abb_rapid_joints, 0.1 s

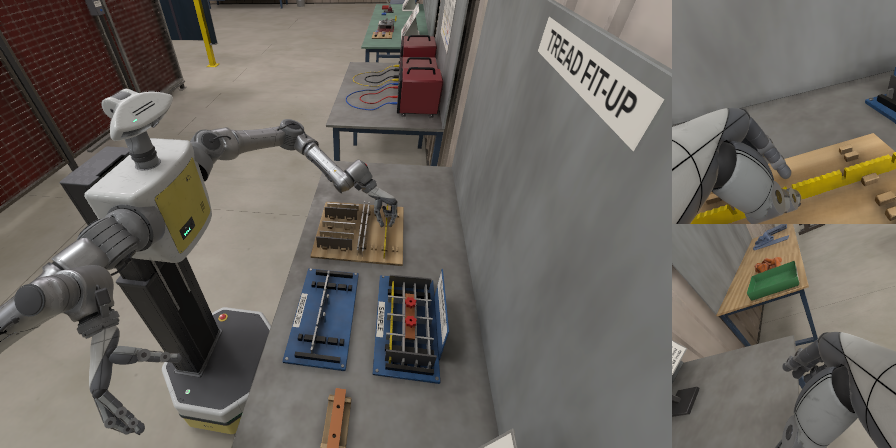R joints -46 74 78 140 -113 99 -39, 340 -532 315, 78 3 -62, -19 -94 -29, 104, tips 9 -10 133, 25 112 135, 7 113 135, -11 113 131. L joints 46 66 -62 98 50 -32 69, 727 306 42, 9 -42 -90, -100 -7 -7, 6, tips 16 -35 135, 17 -66 136, 7 -47 80, -11 -43 71. Torso joints 746. Base. Camera 730 -753 959, -14 74 -66, 99 17 -3
T_ROB_R: MoveAbsJ [-46.0,74.2,78.5,139.5,-113.3,98.6,-39.4], vmax, fine, tool0;
T_ROB_R: g_MoveTo 103.7;
T_ROB_R: Set_thumb [8.8,-10.0,133.1];
T_ROB_R: Set_index [24.9,112.2,134.9];
T_ROB_R: Set_middle [6.5,112.7,135.3];
T_ROB_R: Set_ring [-11.4,113.1,131.3];
T_ROB_L: MoveAbsJ [46.4,65.7,-62.1,98.0,49.9,-31.7,69.2], vmax, fine, tool0;
T_ROB_L: g_MoveTo 5.6;
T_ROB_L: Set_thumb [15.9,-34.9,134.6];
T_ROB_L: Set_index [16.8,-66.4,135.6];
T_ROB_L: Set_middle [6.9,-46.9,79.8];
T_ROB_L: Set_ring [-10.7,-43.4,71.0];
Set_torso [746.5];
Set_base [0.0,0.0,0.0];

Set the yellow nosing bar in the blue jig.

T_ROB_L: MoveAbsJ [45.3,64.7,-62.0,96.9,48.6,-30.9,69.2], vmax, fine, tool0;
T_ROB_L: g_MoveTo 0.0;
T_ROB_L: Set_thumb [16.9,-40.9,134.6];
T_ROB_L: Set_index [16.8,-61.4,135.6];
T_ROB_L: Set_middle [6.9,-47.2,79.4];
T_ROB_L: Set_ring [-10.7,-43.3,70.3];
